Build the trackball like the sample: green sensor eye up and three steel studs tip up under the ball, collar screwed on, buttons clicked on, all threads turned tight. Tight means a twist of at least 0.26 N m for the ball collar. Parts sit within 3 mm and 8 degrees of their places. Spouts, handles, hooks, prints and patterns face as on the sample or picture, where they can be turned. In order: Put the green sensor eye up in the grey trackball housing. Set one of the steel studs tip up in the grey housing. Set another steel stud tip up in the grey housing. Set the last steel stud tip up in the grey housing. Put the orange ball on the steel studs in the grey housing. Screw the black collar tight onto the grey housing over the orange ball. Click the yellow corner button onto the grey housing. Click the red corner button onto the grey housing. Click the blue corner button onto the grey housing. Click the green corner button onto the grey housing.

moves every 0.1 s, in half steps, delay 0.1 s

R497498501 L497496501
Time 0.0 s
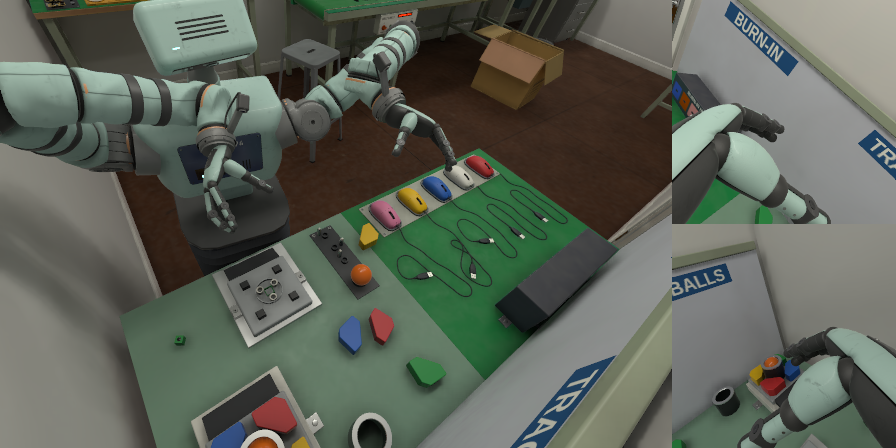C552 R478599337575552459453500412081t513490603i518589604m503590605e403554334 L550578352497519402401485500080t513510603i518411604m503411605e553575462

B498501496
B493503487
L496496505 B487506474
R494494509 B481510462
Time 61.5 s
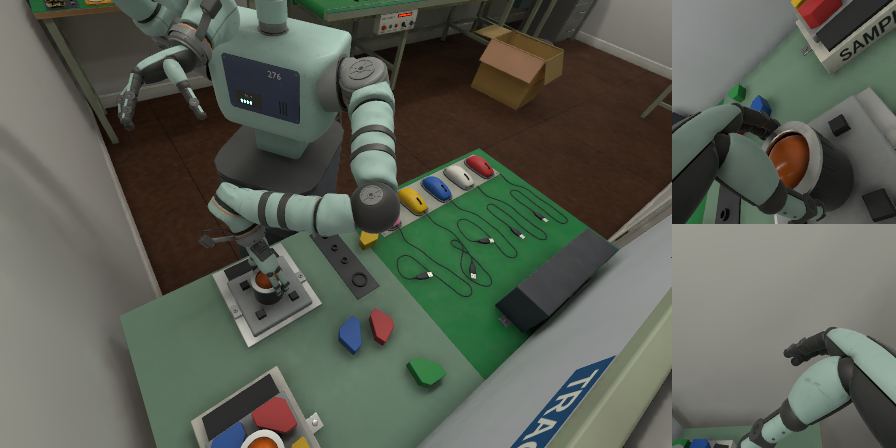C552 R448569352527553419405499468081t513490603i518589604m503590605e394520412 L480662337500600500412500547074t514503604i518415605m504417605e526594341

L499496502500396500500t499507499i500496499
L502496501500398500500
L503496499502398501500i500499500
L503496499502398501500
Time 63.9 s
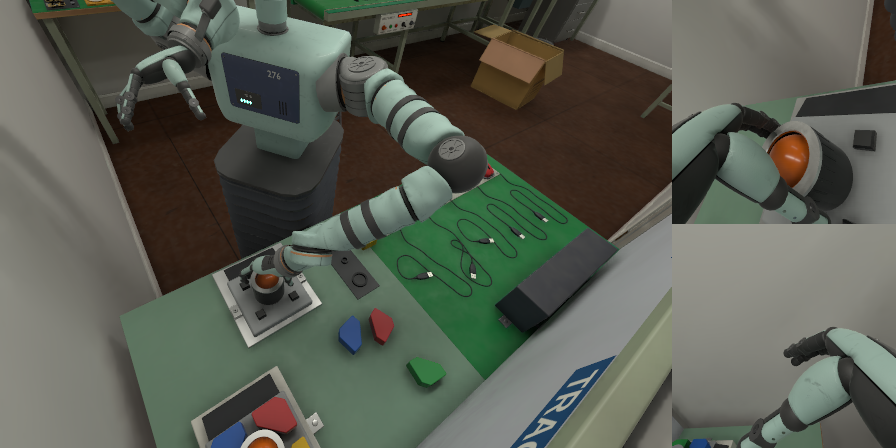C552 R448569352527553419405499468081t513490603i518589604m503590605e394520412 L481662336500600500600500490080t513511603i518411604m504410605e561576347

hold
Lt500490501i500509501m500506500
L499498504500502500500
Lt500492501i500502501m500506501
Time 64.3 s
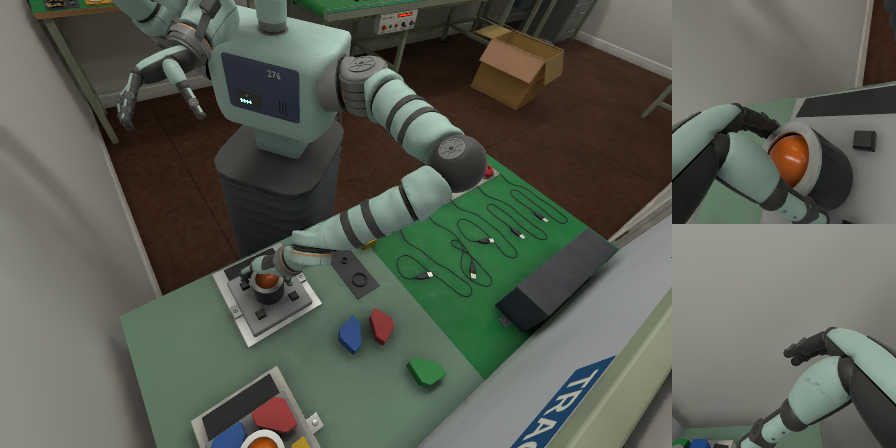C552 R448569352527553419405500468081t513490603i518589604m503590605e394520412 L481662336500600500599500490075t513504604i518416605m504415605e561576347

L499498502500502500500t500494500m500506500
L501496503500504500500t500494500m500505500
L501496503500506500500t500499500i500501500m500501500
L499498502500516500500t499495501i500505502
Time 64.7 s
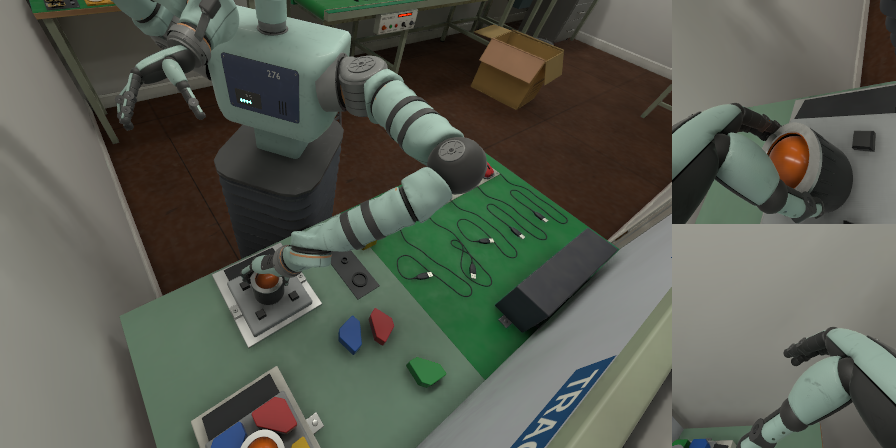C552 R448569352527553419405500468081t513490603i518589604m503590605e394520412 L481662336500600501599500487072t513500604i518412605m503418605e562577347

L499498502498532499500t500490501i500509502m500503500
L502498501498560499500t500485500i500511502m500505500
L500498500500588500500i500509502e462544483
L498498499500598500500t500486500m500506500
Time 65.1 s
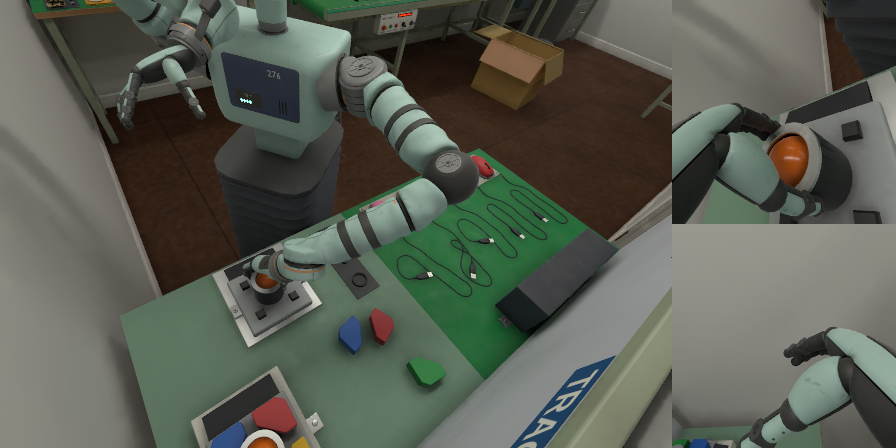C552 R448569352527553419405499468081t513490603i518589604m503590605e394520412 L481662336500600500584500446069t513498604i518416605m503418605e559585346

L497498501500600500500
L497498501500602500500e418518478
L497498503498602499500i499508502
L497498503499602497500
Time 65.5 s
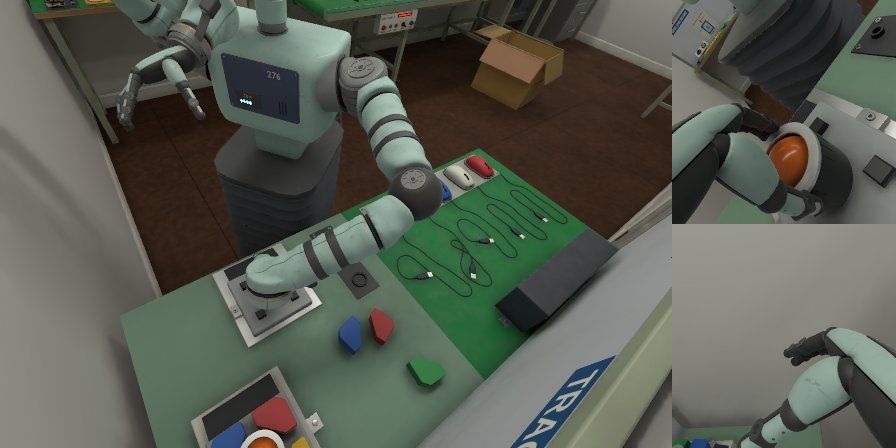C552 R448569352527553419405499468081t513490603i518589604m503590605e394520412 L481662336499600500523501403069t513499604i518415606m503418605e543590341

L497498503499602497500e416502490
L497498503498600499500
L497498503496600499500
L497498503496602499500
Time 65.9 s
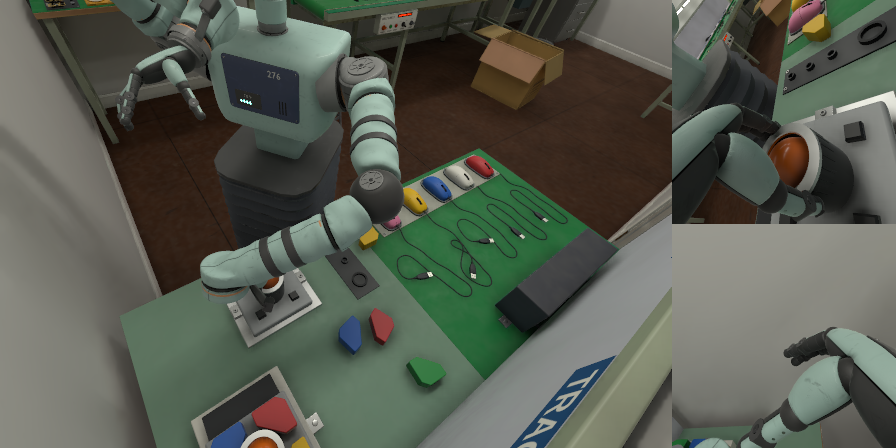C552 R448569352527553419405499468081t513490603i518589604m503590605e394520412 L480662336499600500448500414069t514499604i518415606m503419605e528590340

L499498504498602499500
L499498504498600499500
L499498504496600499500
L498498506496602499500t498486500m501504500
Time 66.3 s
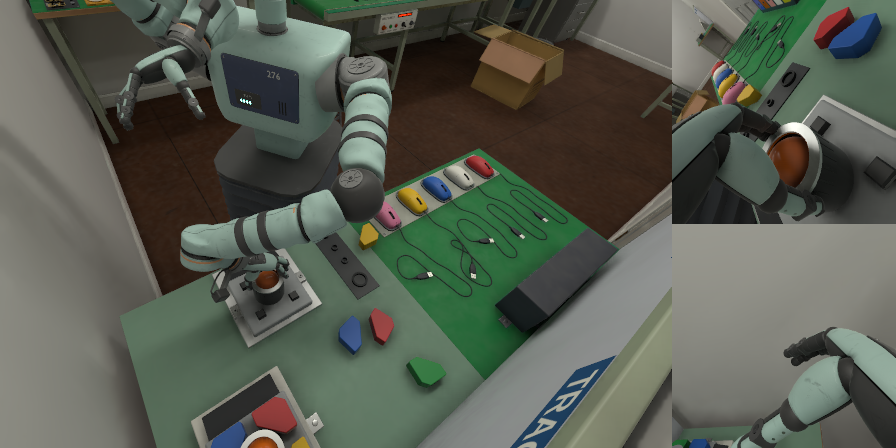C552 R448569352527553419405500468081t513490603i518589604m503590605e394520412 L480662336500600501403500475069t514499604i518415606m503419605e522591340

L500500506498602499500
L500500504497600501500
L500498504497600501500
L500500506497602501500
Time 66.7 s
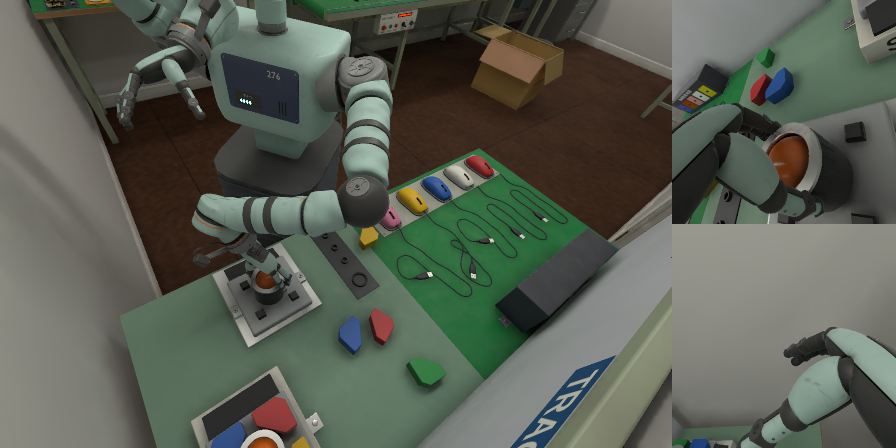C552 R447569352527553419405500468081t513490603i518589604m503590605e394520412 L480662337500600501413500549070t513499604i518415606m504419605e528597341

L502500505499594502500
L502498505497558501500
hold
hold
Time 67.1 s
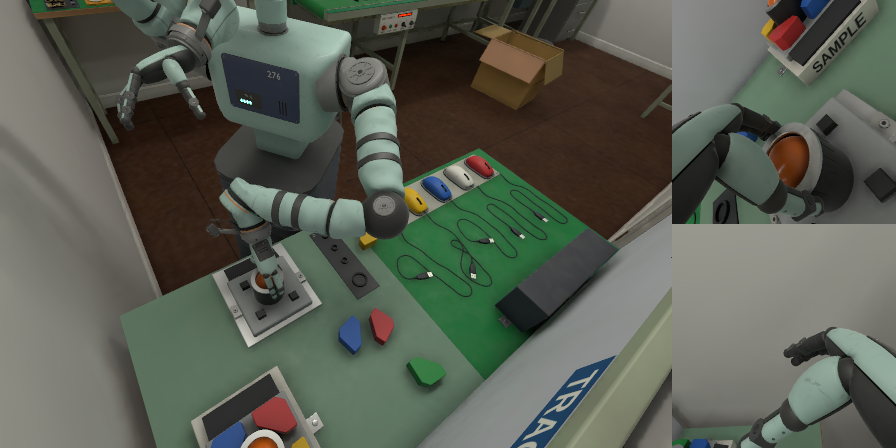C552 R448569352527553419405499468081t513490603i518589604m503590605e394520412 L480662337501600500444500583070t514499604i518415606m504419605e538606344

hold
Lt498489500i499506501m500504500
L500498504499498502500t500497500i500502500m500501500
L500498504499494502500t500501500i500499500m500499500
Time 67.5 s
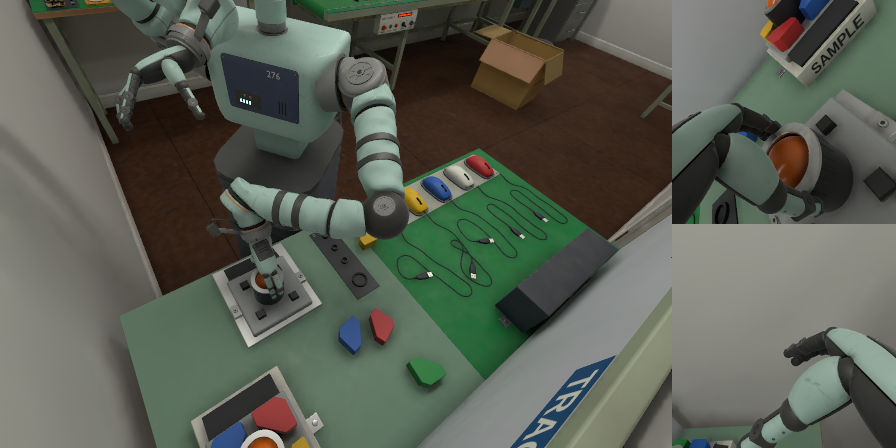C552 R448569352527553419405500468081t513490603i518589604m503590605e394520412 L480663337500600500443500582070t513499604i518415605m504418605e538606344

L501498503499482502500t500501500i500498500m500499500
L499498502500448500500t500502500i500498500m500498500
L497498501500414500500t500502500m500497500
L497496501500398500500t500506500m500494500
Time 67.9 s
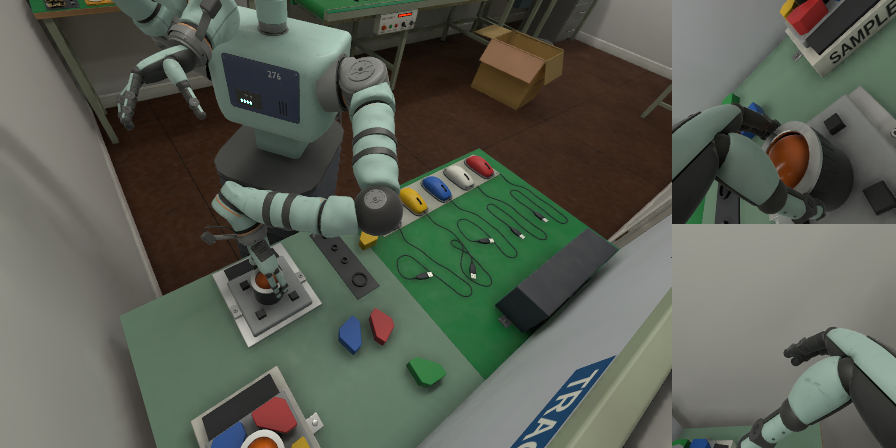C552 R448569352527553419405499468081t513490603i518589604m503590605e394520412 L480663337500600500417500556076t513502604i519412605m504416605e529598341

L497496501500394500500t500509499i499500500m500494500
L500496500500394500500m500496500
L502496501500396500500i499500500
L502496501500396500500i499501500e498496499
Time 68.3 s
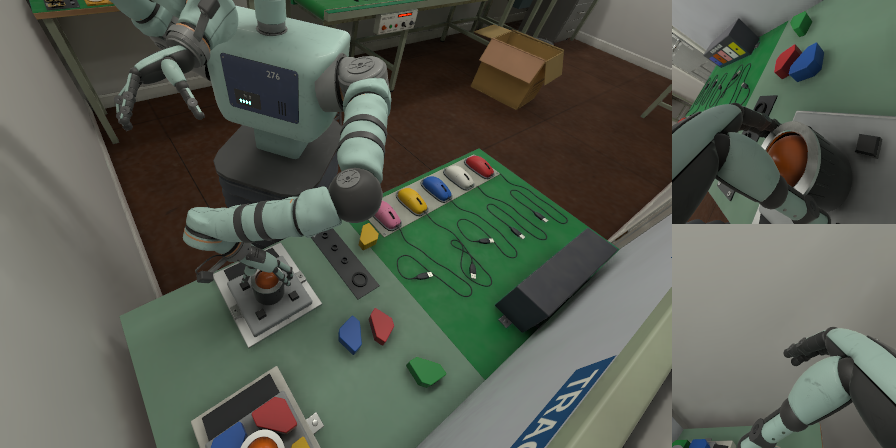C552 R447569352527553419405500468081t513490603i518589604m503590605e394520412 L480663336500600500403500478080t513511603i518410604m504410605e522590340

L502496501500396500500i499501500
L502496501500398500500
L502496501499398502500i500499500
L502498501499396502500
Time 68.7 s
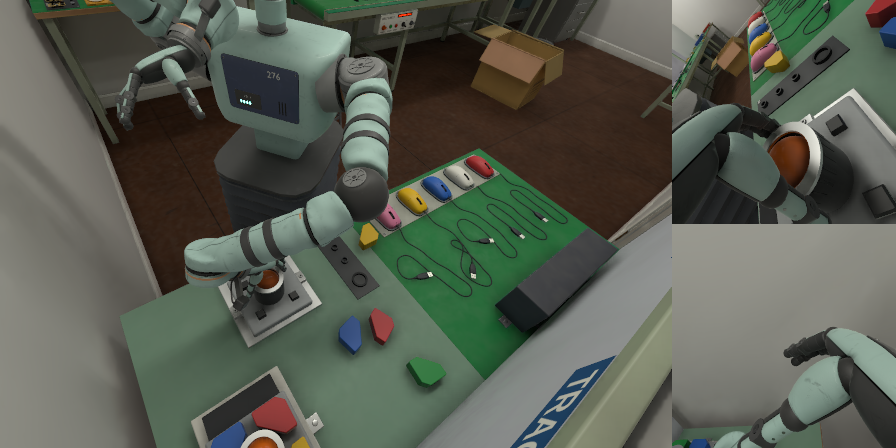C552 R447569352527553419405500468081t513490603i518589604m503590605e394520412 L480663336500600499448500414080t513511603i517411604m504410605e527590340

L504498501500396500500
L506498502502398501500e571500505
L506498502499398502500
L503498503499396502500
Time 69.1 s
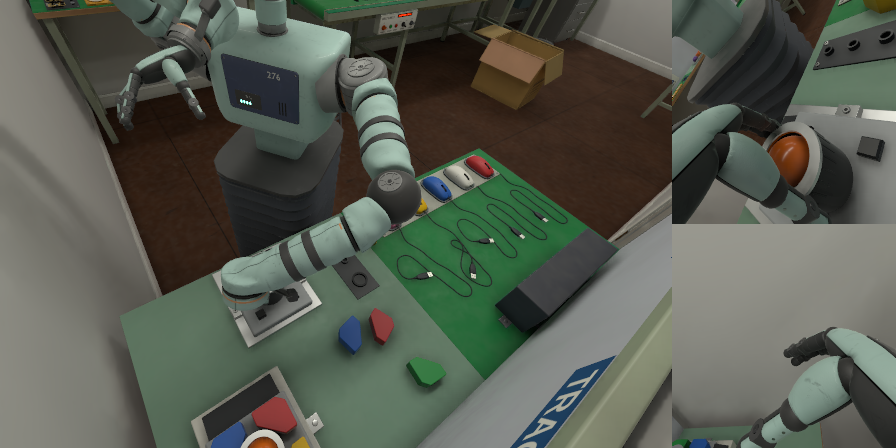C552 R448569352527553419405500468081t513490603i518589604m503590605e394520412 L481663336501600500525500403080t513511603i518410604m504410605e543590341

L503498503499396502500e581488519
L503498503499398502500
L502496505499404502500
L500496506499440502500
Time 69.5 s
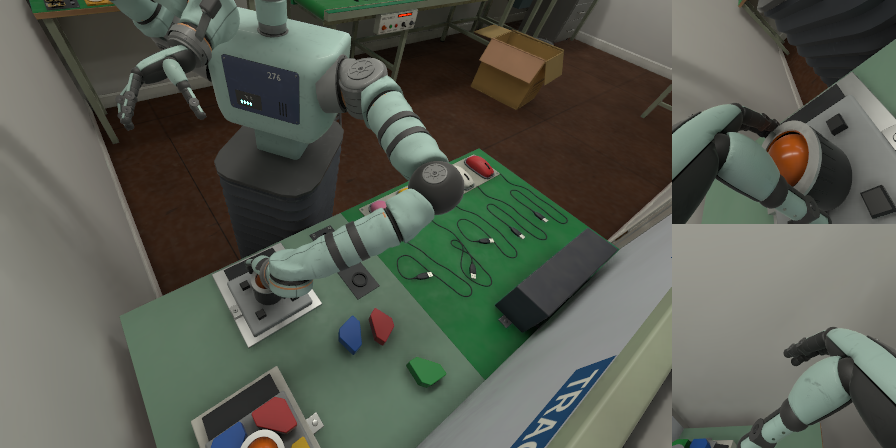C552 R448569352527553419405499468081t513490603i518589604m503590605e394520412 L481663336501600500586500449080t513511603i518410604m504410605e559586346

hold
Li500501500
hold
hold
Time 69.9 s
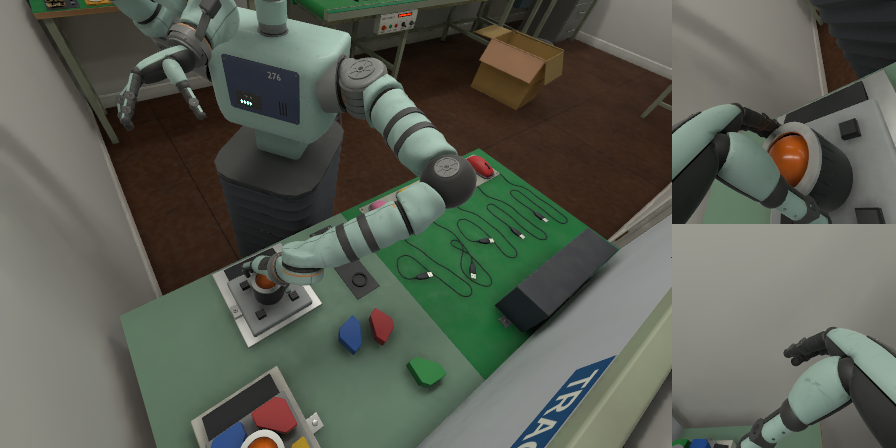C552 R448569352527553419405500468081t513490603i518589604m503590605e394521412 L481663336500600500590500457080t513511603i518411604m504410605e561585346

hold
L502498505500500500500
hold
hold
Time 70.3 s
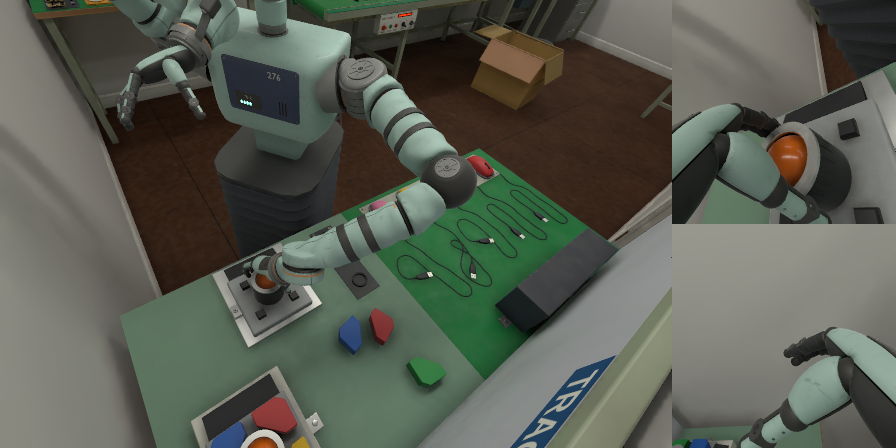C552 R448569352527553419405499468081t513490603i518589604m503590605e394520412 L481663336500600500590500457080t513511603i518411604m504410605e561585347

hold
Lt500497501i500507501m500503500
L499496504500502500500t499495501i500510501m500505500
Lm500505500
L499498502500502500500t500495501i500500501m500505500
L501498503500504500500t500494500m500505500
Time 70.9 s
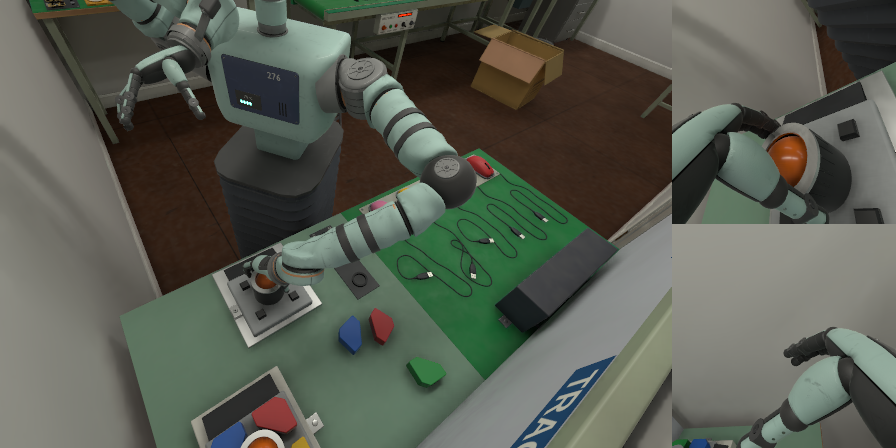C552 R448569352527553419405500468081t513490603i518589604m503590605e394520412 L481663336500600500590500456077t513506604i518418605m504415605e561585346

L501496503500508500500t500494500m500505500
L499496502500516500500i500501500m500501500
L499498502498530499500t500495500i500501500e480506492
L500498500498556499500t500497500i500502500m500502500
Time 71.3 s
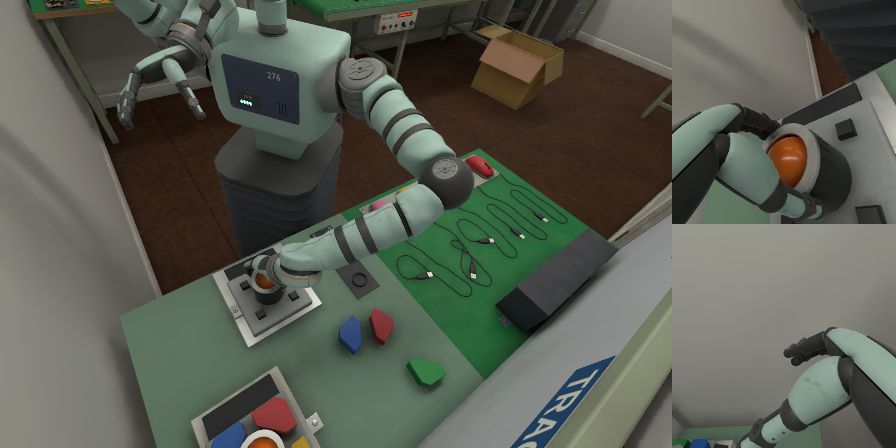C552 R448569352527553419405499468081t513490603i518589604m503590605e394520412 L481663336500600500585500447071t513501604i518415605m504417605e559586346

L499498502500580500500t500493501i500505502m500504501
L497498501500590500500t500488501i500509502m500507500e429516478
L497498501500590500500t500486501i500509502
L497498501499590497500
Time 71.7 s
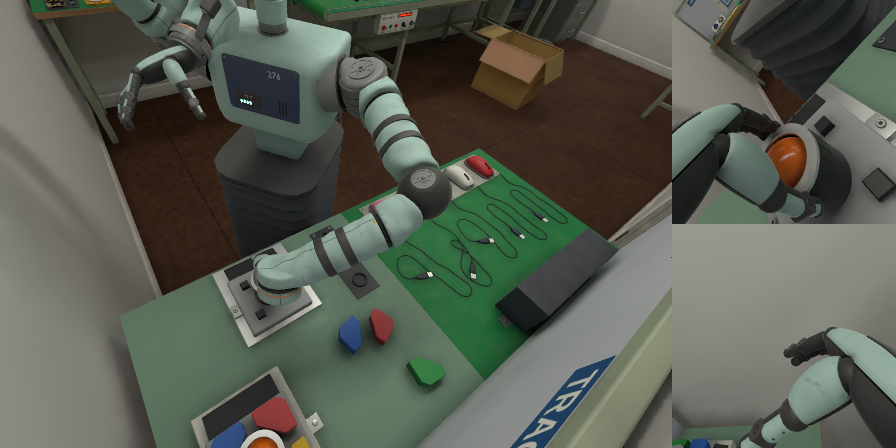C552 R448569352527553419405499468081t513490603i518589604m503590605e394520412 L481663336499600500540501408069t513499605i518417606m503418605e545590342

L497498503499590497500
L497498503498592499500i499507501e428498493
L497498503498592499500
L497498503498590499500
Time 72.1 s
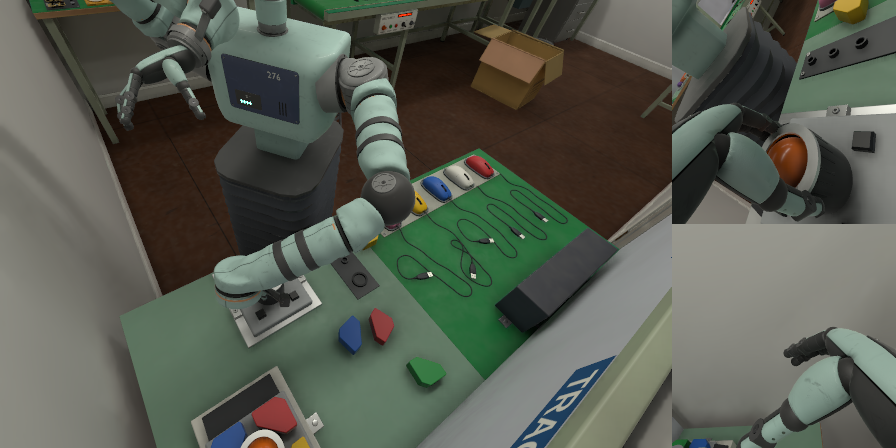C552 R448569352527553419405499468081t513490603i518589604m503590605e394520412 L481663336499600500472500404068t514499605i518418606m503419605e531590340

L496498505498588499500
L498498506499580497500
L498498506499568497500
L498498506498558499500t497486500
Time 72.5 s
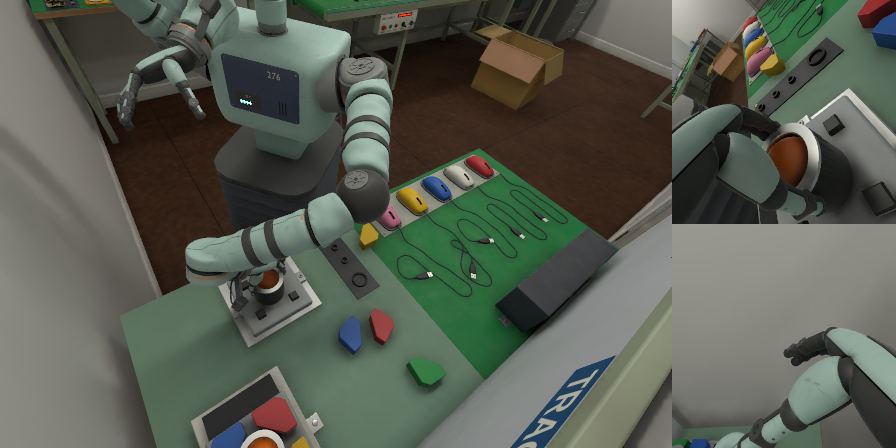C552 R448569352527553419405499468081t513490603i518589604m503590605e394520412 L480663336500600501421500439068t515499605i518418606m503419605e523591340

L498498506498550499500
L498498506498530499500
hold
hold
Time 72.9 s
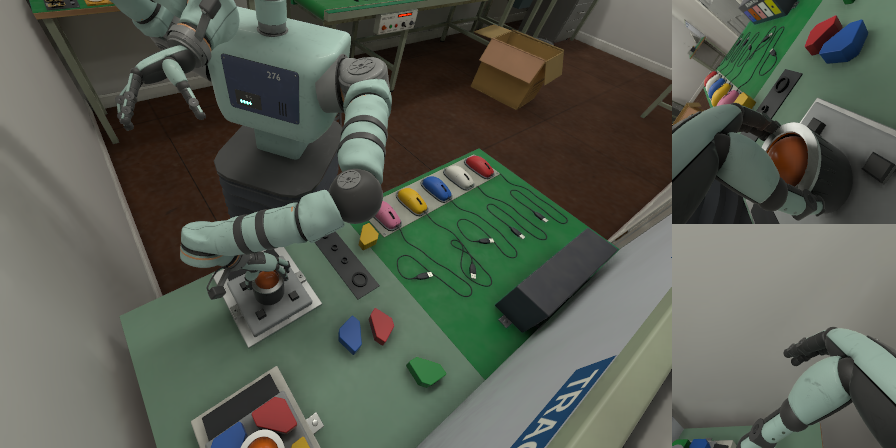C552 R448569352527553419405499468081t513490603i518589604m503590605e394520412 L480663336500600500406500466068t514499605i518417606m503419605e522591340

L500498506500528500500
L500498506500556500500t496487500m501505500
L500498506500566500500
L499498508499568502500
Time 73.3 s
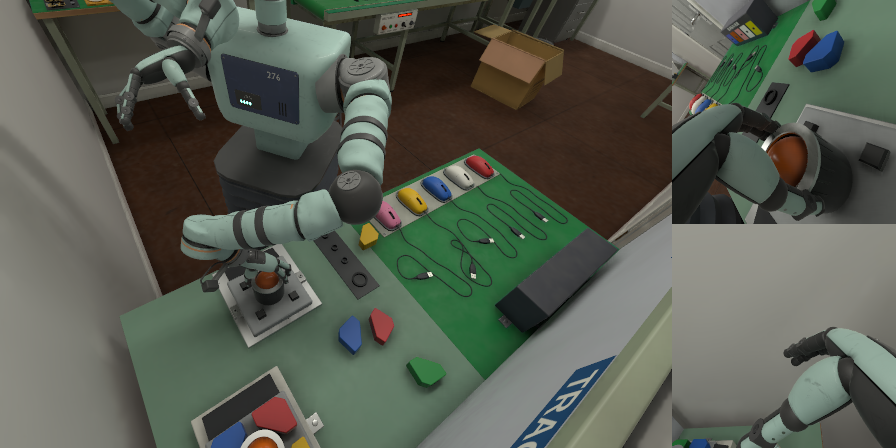C552 R448569352527553419405500468081t513490603i518589604m503590605e394520412 L480663336500600500400500493068t514499605i518417606m504418605e523592340

L501498509497566501500
L501498509498562499500
L501498507500558500500
L501498507499550502500
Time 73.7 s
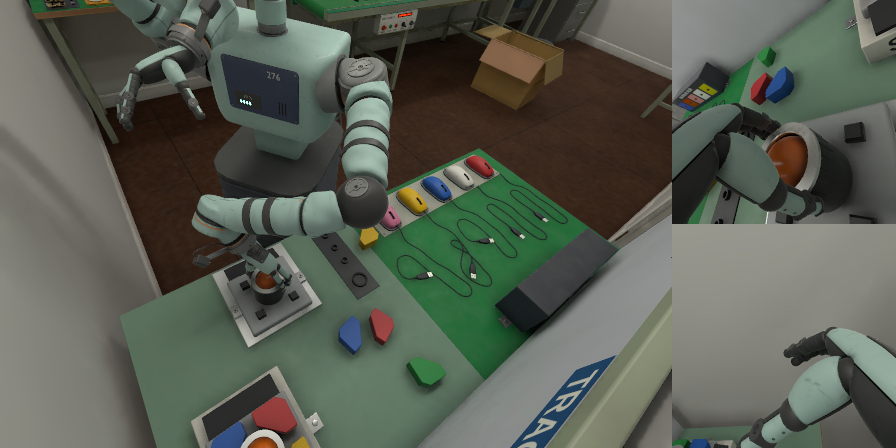C552 R448569352527553419405500468081t513490603i518589604m503590605e394520412 L480663336500600500409500541068t514499605i518417606m504418605e528596341

L501498507497528501500
hold
hold
L501498507500518500500
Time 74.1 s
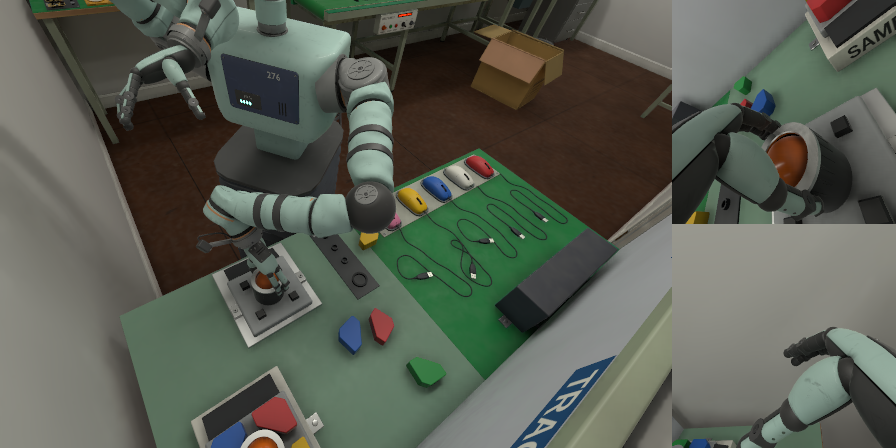C552 R448569352527553419405500468081t513490603i518589604m503590605e394520412 L480663336500600500418500557068t514499605i518417606m504418605e530598341

L501498507500538500500
L503498508499544502500
L503498508499542502500
L504498506499526502500
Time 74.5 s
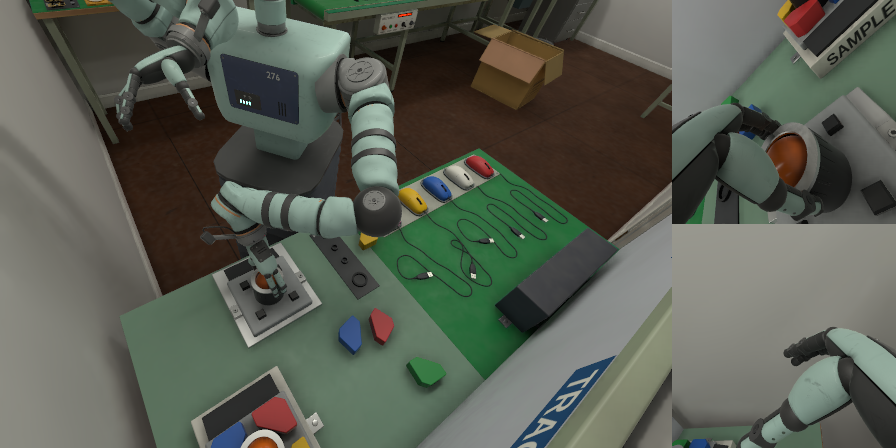C552 R448569352527553419405500468081t513490603i518589604m503590605e394520412 L480663337500600500436500577068t513498605i519417606m504418605e537605343

hold
hold
hold
L502498505500498500500t497491500i499506501m500505500
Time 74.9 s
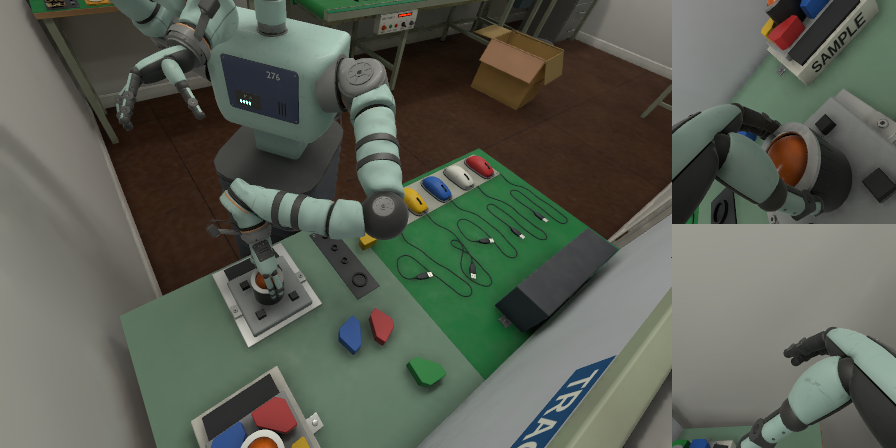C552 R447569352527553419405500468081t513490603i518589604m503590605e394520412 L480663337500600500442500582068t513499605i519417606m504418605e538606343

L502498505500496500500t499497500i500502500m500502500
L501498507499492502500t500501500i500499500m500499500
L501498507499484502500t500501500i500498500m500498500
L500498504499450502500t500502500i499498500m500498500
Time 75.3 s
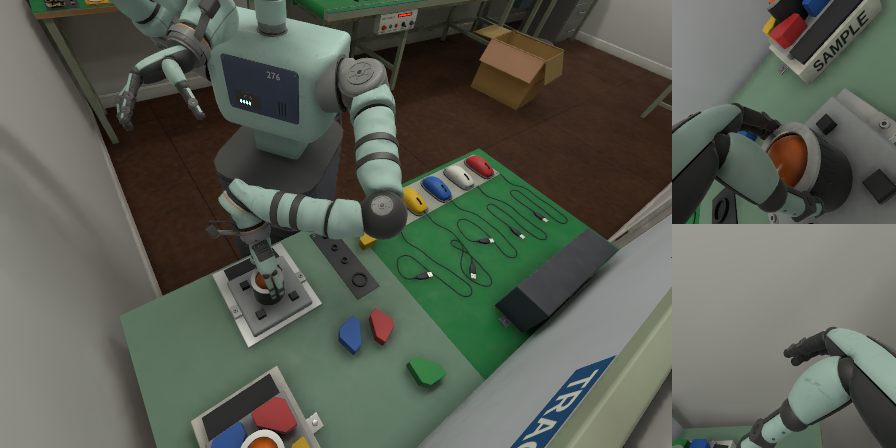C552 R448569352527553419405500468081t513490603i518589604m503590605e394520412 L480663337500600500439500579071t514500605i519415605m504417605e536604343

L499498502500412500500t500502500i499499500m500498500
L497496501500396500500t500507500i499498500m500495500
L497494501500396500500t500509498m500495500e454464497
L500496500500396500500t499507499i499499500
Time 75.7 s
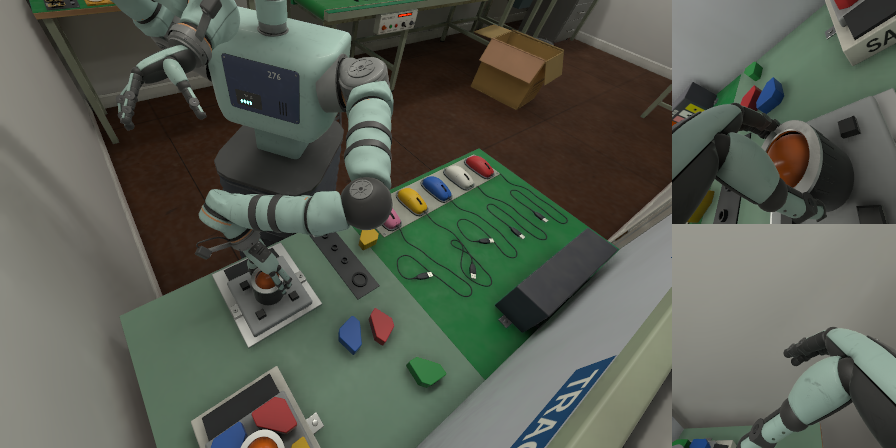C552 R448569352527553419405500468081t513490603i518589604m503590605e394520412 L480663337500600500404500526080t513505604i519411604m504413605e524593341

L502496501500396500500m499498500
L502496501499398502500i498500500
L502496501499398502500i499500500
L502498501500398500500
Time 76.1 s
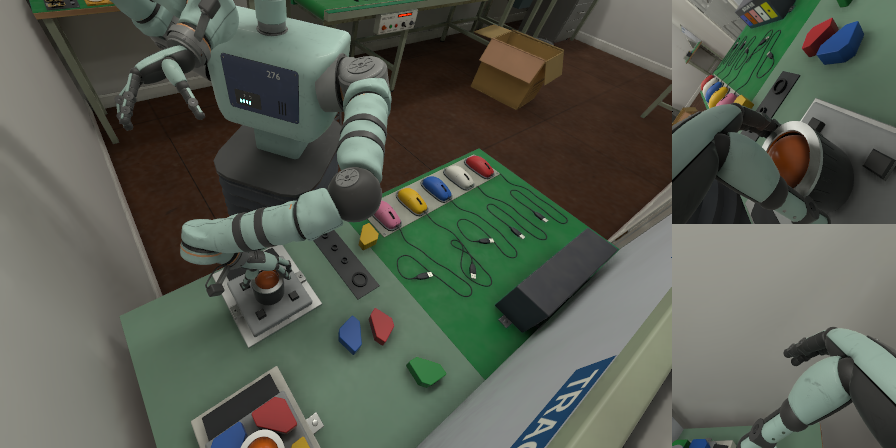C552 R448569352527553419405500468081t513490603i518589604m503590605e394520412 L480663336500600499414500449080t513510603i517410604m503410605e523590340

L503498499502398501500
L503498499501398503500
L504498501500404500500i501500500
L503496503500442500500
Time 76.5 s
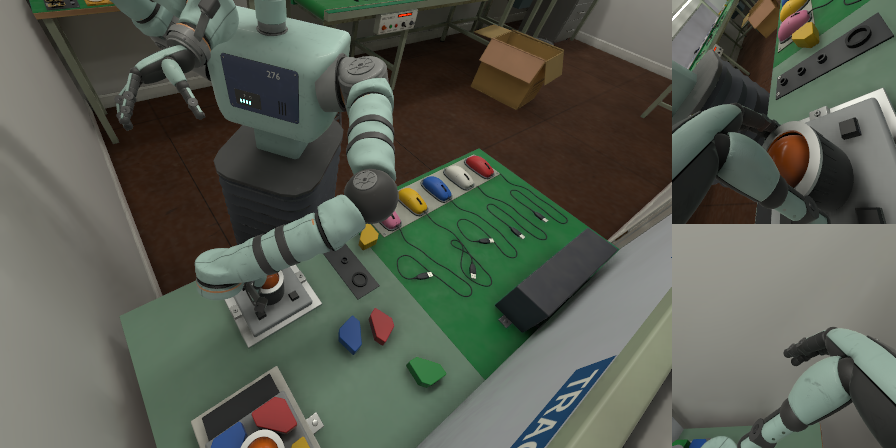C552 R447569352527553419405500468081t513490603i518589604m503590605e394520412 L480663336500600500475500403080t513510603i517410604m503410605e534591340

L503496503500482500500
hold
hold
hold
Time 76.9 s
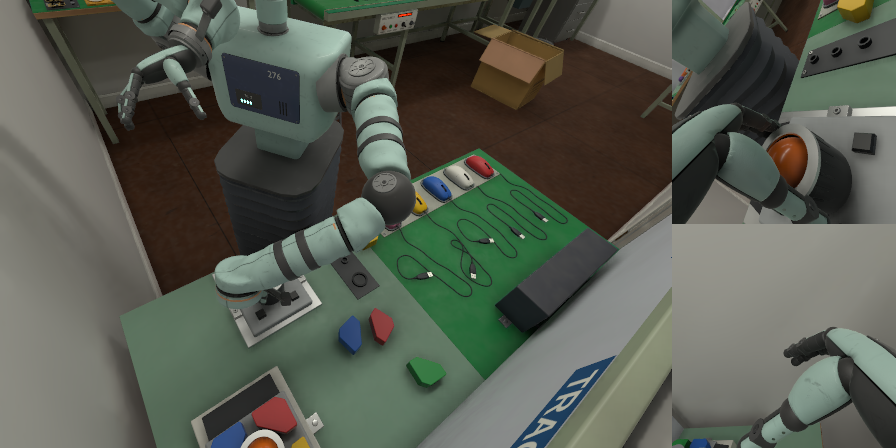C552 R448569352527553419405499468081t513490603i518589604m503590605e394520412 L481663336501600500492500400080t513510603i518411604m503410605e536591340

L499498502
Lt500496501i500505501m500506500
hold
Lt500493501i499500500m500506500
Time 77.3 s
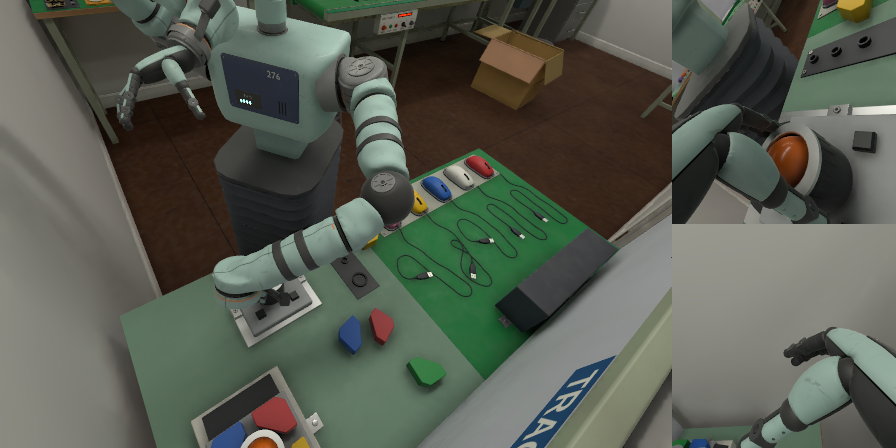C552 R448569352527553419405500468081t513490603i518589604m503590605e394520412 L481663336501600500492500400080t513508604i518413605m503413605e536591340

L500498500500502500500t500493500i500498499m500506500
L500498500500504500500m500506500
L499498502500504500500t500501500m500506500
L499498502499512502500t500498500i500501500m500501500
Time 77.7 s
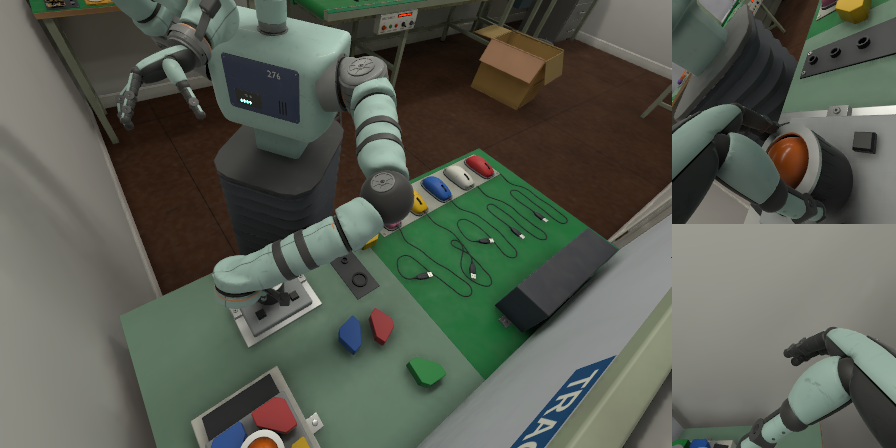C552 R448569352527553419405500468081t513490603i518589604m503590605e394520412 L481663336501600500490500400074t513503604i518413605m503420605e535591340

L499496502499524502500t500492501i500504501m500501500
L500498500500536500500t500486501i500507502m500504500
L499498502498552499500t500484501i500508502m500505500
L497498501498562499500
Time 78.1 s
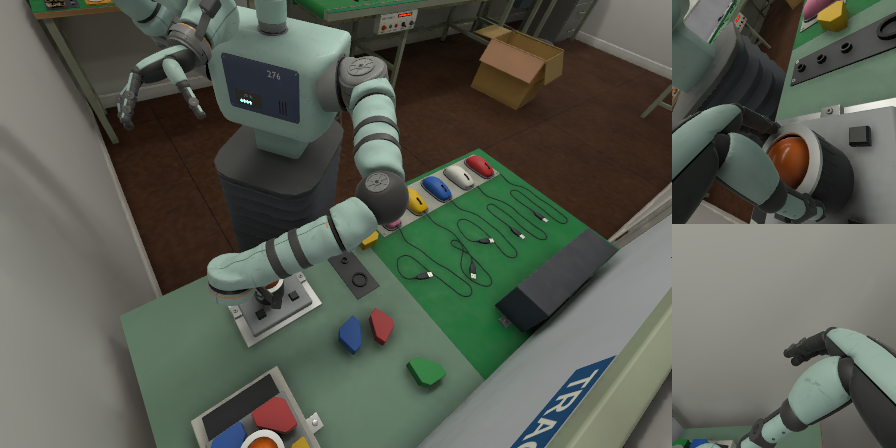C552 R448569353527553419405499468081t513490603i518589604m503590605e394520412 L481663336500600500469500405071t513501604i518415606m503420605e531591340

L497498501501564498500
L499498502500564500500e468494500
L499498504498564499500
L497498503498560499500
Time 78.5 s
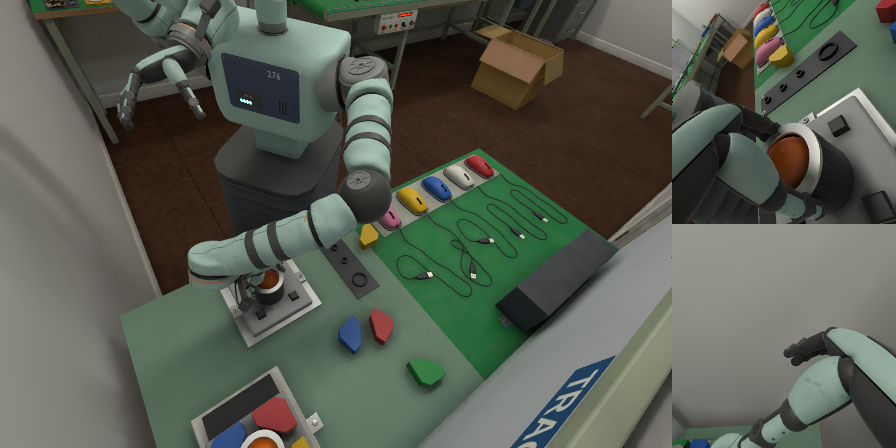C552 R448569352527553419405499468081t513490603i518589604m503590605e394520412 L481663336500600500428500431071t513501604i518415606m503421605e524590340

L497498503500554500500
L499498504500540500500
L499498504500518500500
hold
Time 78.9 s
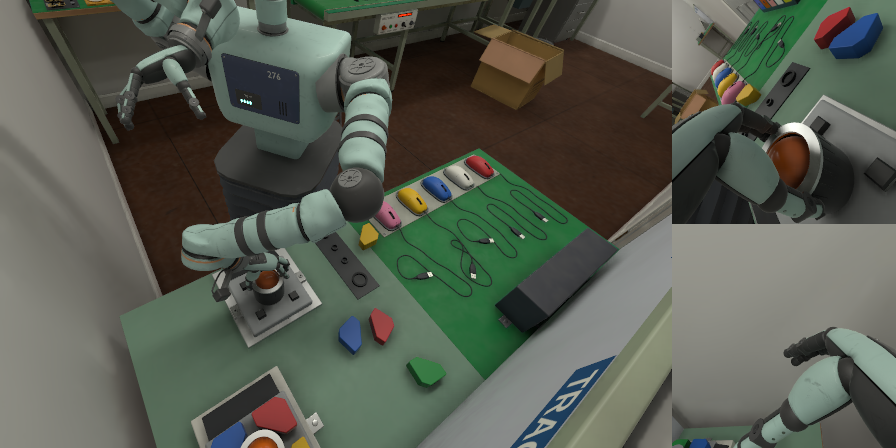C552 R448569352527553419405499468081t513490603i518589604m503590605e394520412 L480663336500600500408500460070t513501605i518415606m503421605e522591340

hold
hold
L497498503500528500500
L499498504500558500500
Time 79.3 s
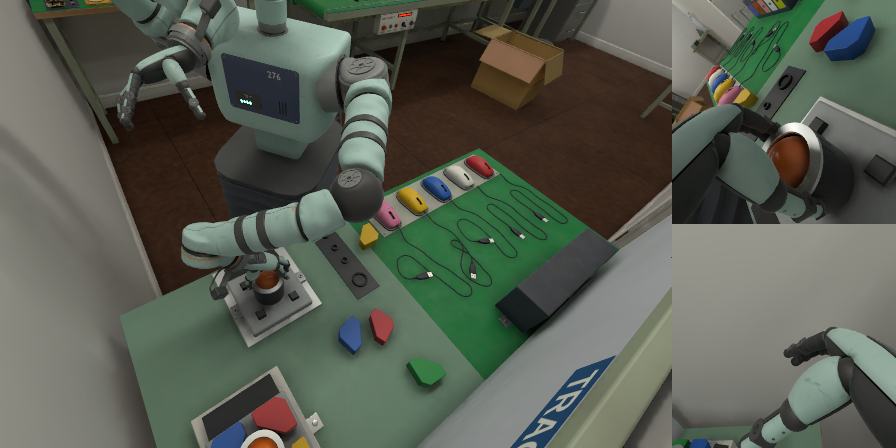C552 R448569352527553419405499468081t513490603i518589604m503590605e394520412 L480663336500600500405500469070t513501605i518415606m503420605e522591340

L498498506500568500500
L498498506500568500500
L498498506500566500500
L498498506500564500500
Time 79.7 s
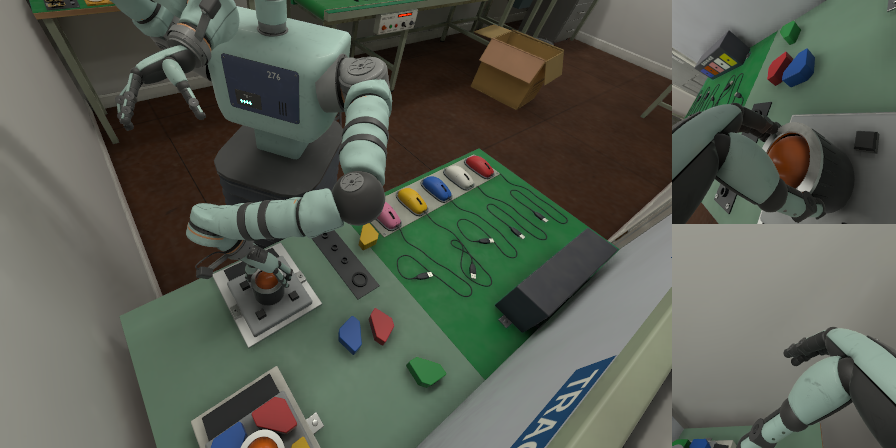C552 R448569352527553419405499468081t513490603i518589604m503590605e394520412 L480663336500600500402500519070t514501605i518415606m503420605e524593340

L498498506500558500500
L498498506500550500500
L498498506500530500500
hold
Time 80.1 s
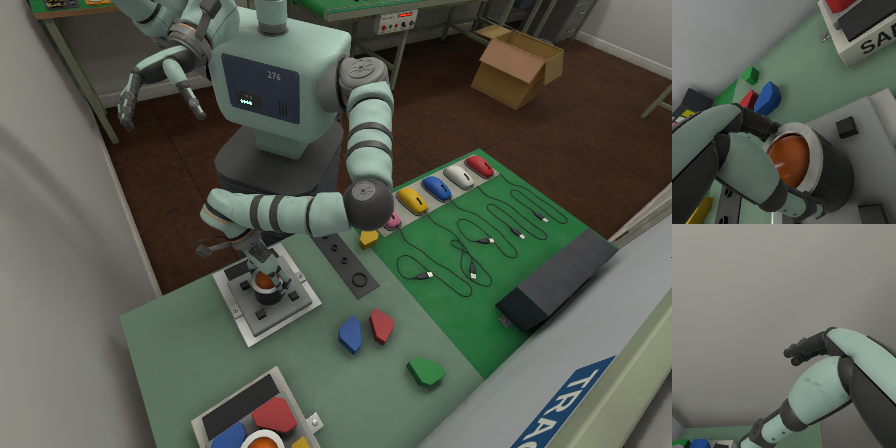C552 R448569352527553419405499468081t513490603i518589604m503590605e394520412 L480663337500600500415500552070t513501605i518415606m503420605e529597341

hold
L498498506500518500500
L499498508500538500500e529534507
L500498506499546502500e536544512
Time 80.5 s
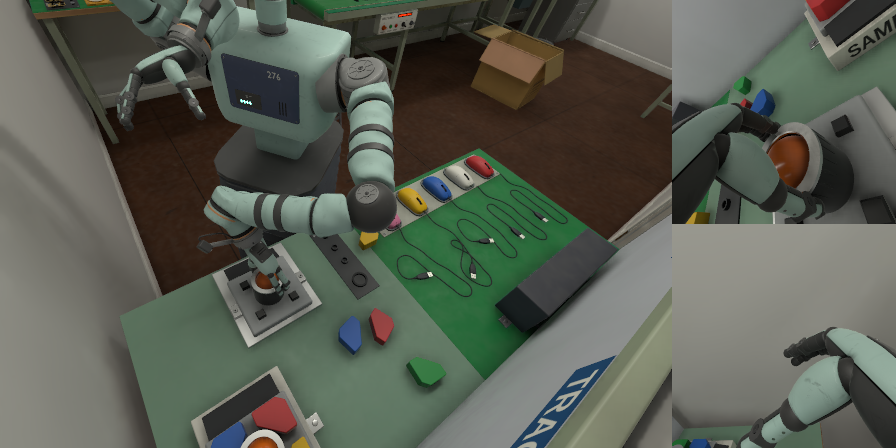C552 R448569352527553419405500468081t513490603i518589604m503590605e394520412 L480663337500600500423500564070t514500605i518414605m503420605e532600342

L500498506499542502500
L500498506498526499500
hold
L498498506500502500500t496487500m501505500
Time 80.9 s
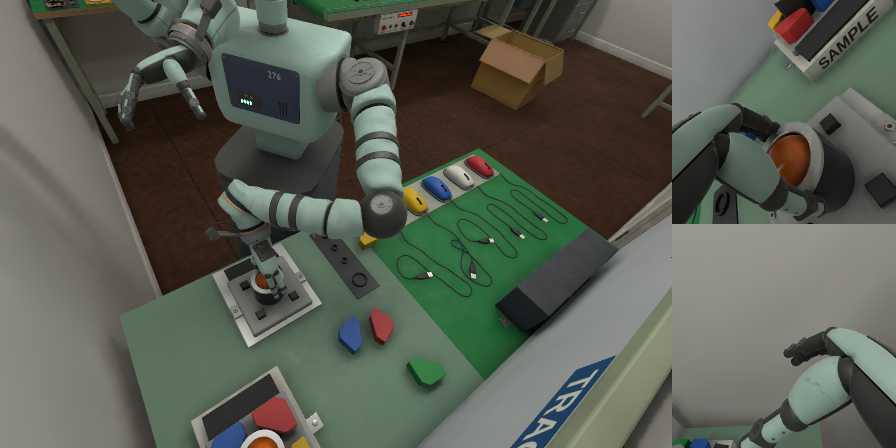C552 R448569352527553419405499468081t513490603i518589604m503590605e394520412 L481663337500600499438501578070t515500605i518414605m503420605e536605343

hold
Lt497490500i500505501m501504500
Lt500497500i500502500m500501500
L498498506500498500500t501500500i500499500m500499500
L497498507500494500500t501501501i500499500m500498500
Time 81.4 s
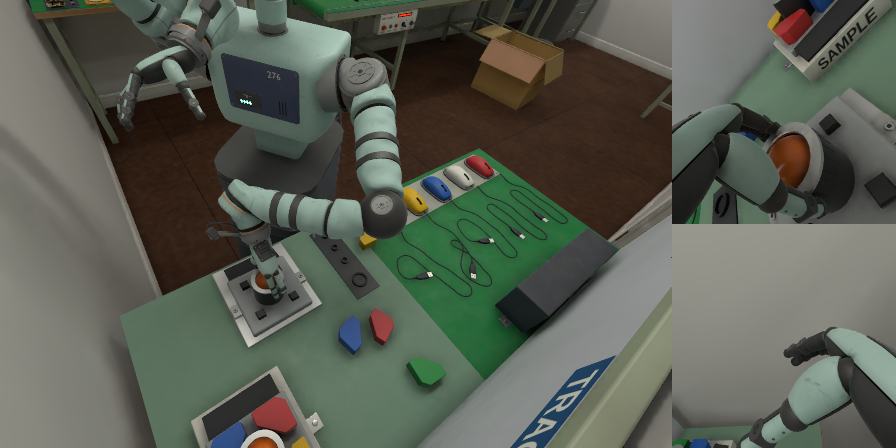C552 R448569352527553419405499468081t513490603i518589604m503590605e394520412 L481663337500600500437500578072t515502604i518414605m503420605e536605343

L498498506500484500500t500501501m500498500
L499498504502450501500t500502500m500498500
L499498504502414501500t500507499m500493500
L497496501500398500500t499508498i499500500m500493500
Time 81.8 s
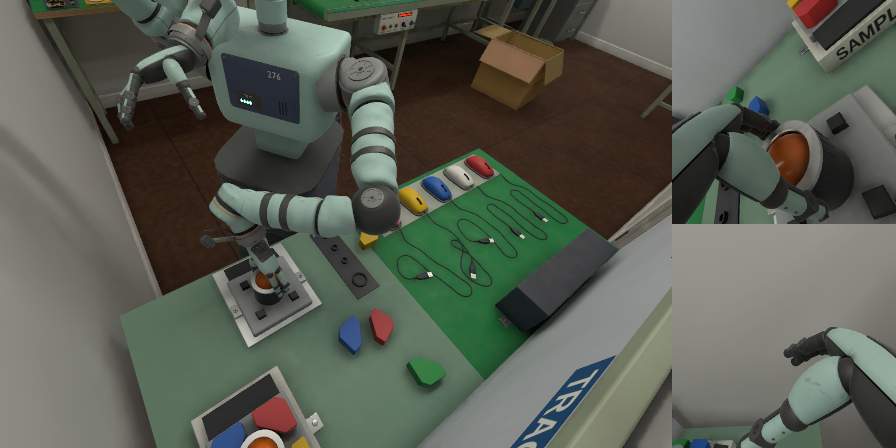C552 R448569352527553419405499468081t513490603i518589604m503590605e394520412 L480663337500600500413500550079t515505605i519411604m503416605e529597341

L497496501498396499500e456468497
L500496500500396500500t498503499i499500500
L502496501500396500500
L502496501500396500500t499500500
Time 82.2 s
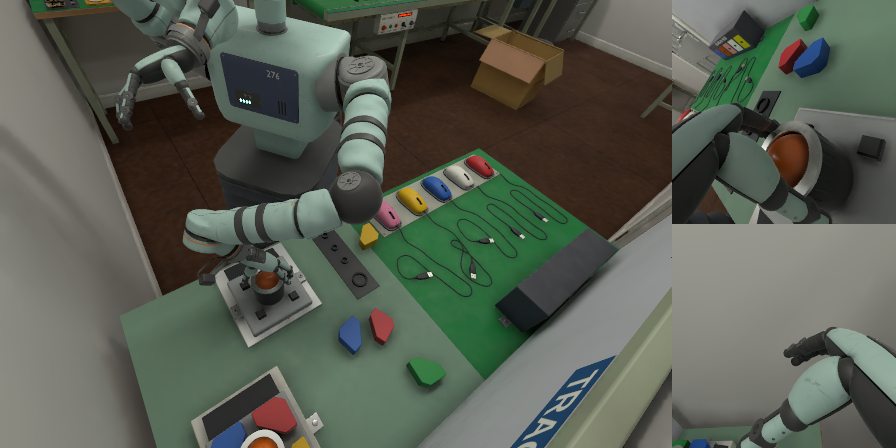C552 R447569352527553419405500468081t513490603i518589604m503590605e394520412 L480663337500600500404500472080t513511603i517411604m503411605e522591341

L502496501500398500500
L503498499500398500500
L503498499499398502500i501500500
L504498501499398502500
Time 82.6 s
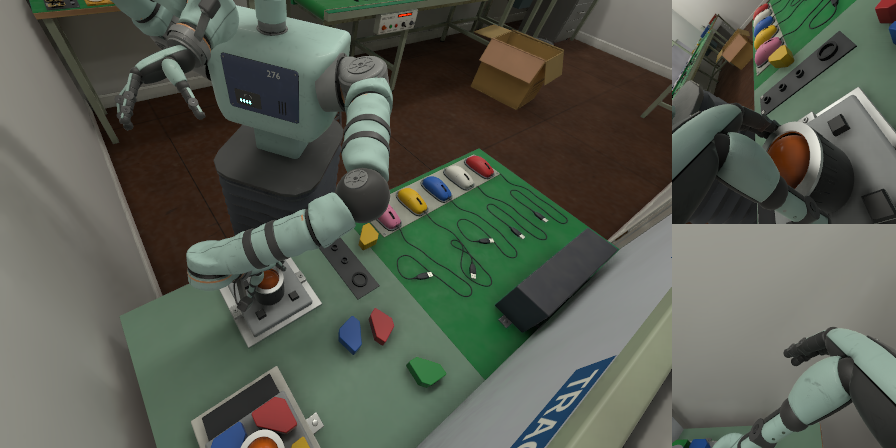C552 R447569352527553419405500468081t513490603i518589604m503590605e394520412 L480663336500600499453500412080t513511603i517411604m503411605e528591340

L504498501500404500500
L504498501502440501500
L501496503
hold
